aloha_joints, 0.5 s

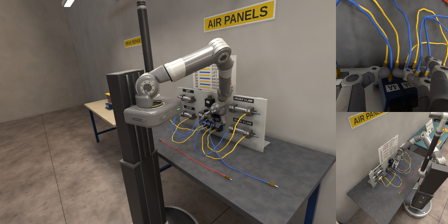R joints -37 66 42 96 -44 41 -92, 180 549 150, -33 9 -94, -93 17 34, 5, tips 0 -17 159, 30 94 176, 0 11 160, -30 95 176. Torso joints 984. Base. Camera 689 -680 701, -58 75 -31, 81 58 -10
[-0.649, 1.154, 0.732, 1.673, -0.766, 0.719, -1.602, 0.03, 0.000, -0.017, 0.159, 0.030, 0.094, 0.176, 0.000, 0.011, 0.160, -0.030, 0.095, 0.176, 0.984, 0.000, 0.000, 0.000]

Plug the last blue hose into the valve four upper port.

[-0.630, 1.118, 0.712, 1.768, -0.762, 0.569, -1.502, 0.10, 0.000, -0.023, 0.159, 0.030, 0.097, 0.175, 0.000, 0.017, 0.161, -0.030, 0.097, 0.175, 0.984, 0.000, 0.000, 0.000]
